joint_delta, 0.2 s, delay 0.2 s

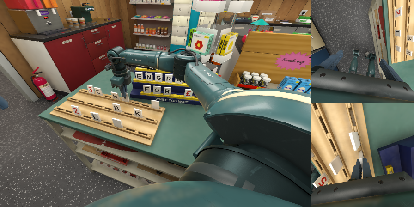R joints 86 38 -88 62 -92 88 -4, 587 -295 74, 0 0 -100, 47 -88 0, 6. L joints 125 28 -101 89 -60 97 -120, 448 106 307, 0 0 -100, 0 -100 0, 110. Torso joints 336. Base. Head -43 41. Camera 91 -57 471, 55 -51 -66, -68 -73 0

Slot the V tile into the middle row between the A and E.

R578555524544524594485494 B500500500
